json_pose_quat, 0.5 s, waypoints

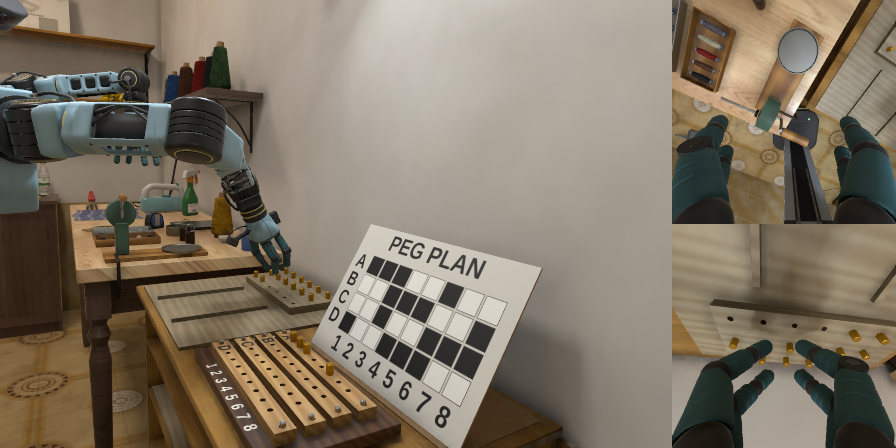R 535 -373 104, 41 -14 -90, 31 95 -1, 23, tips 19 -19 131, 19 19 131, -19 19 131, -19 -19 131. L 480 111 340, 0 0 -100, 0 -100 0, 112, tips 19 66 131, 19 -66 131, -19 -66 131, -19 66 131. Base. Camera -326 -1101 383, 83 54 -15, 55 -84 4
{"right": {"position": [0.535, -0.373, 0.104], "rotation": [0.220, 0.154, 0.962, -0.039], "gripper": 0.023, "thumb": [0.019, -0.019, 0.131], "index": [0.019, 0.019, 0.131], "middle": [-0.019, 0.019, 0.131], "ring": [-0.019, -0.019, 0.131]}, "left": {"position": [0.480, 0.111, 0.340], "rotation": [0.001, -1.000, 0.000, 0.001], "gripper": 0.112, "thumb": [0.019, 0.066, 0.131], "index": [0.019, -0.066, 0.131], "middle": [-0.019, -0.066, 0.131], "ring": [-0.019, 0.066, 0.131]}, "base": [0.000, 0.000, 0.000]}

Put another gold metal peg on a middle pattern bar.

{"right": {"position": [0.606, -0.278, 0.092], "rotation": [0.225, 0.043, 0.973, -0.009], "index": [0.019, 0.020, 0.131]}, "left": {"rotation": [0.000, -1.000, 0.000, 0.000]}}
